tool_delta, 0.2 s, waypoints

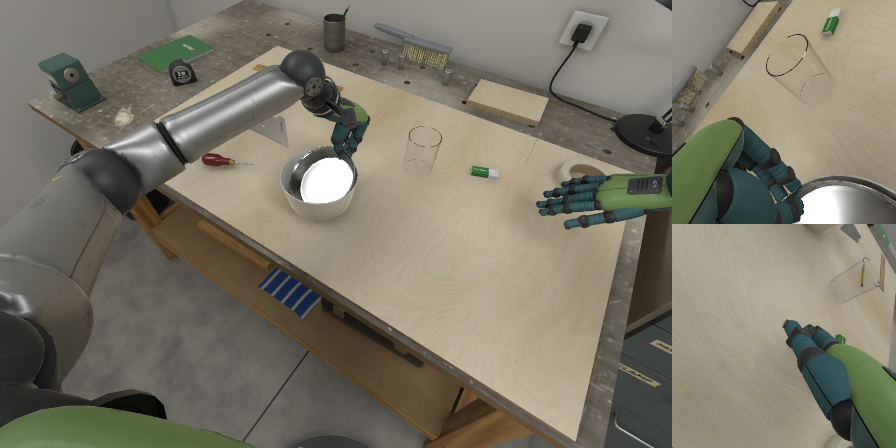R 484 511 380, 19 98 8, -87 12 48, 28, tips 55 104 74, 27 143 97, 5 151 105, -17 145 98, -40 122 85. L 25 493 576, -7 100 1, -80 -5 -60, 1, tips 15 -30 124, 21 -46 124, 4 -45 123, -13 -48 122, -27 -50 109. Camera 1444, 0 79 61, 100 0 0

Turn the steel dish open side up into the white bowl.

R500500500500500500501t500500500i500500500m500503495r500500500l500500500 L500500500500500500507t500504499i501493500m500491500r500492500l500493500
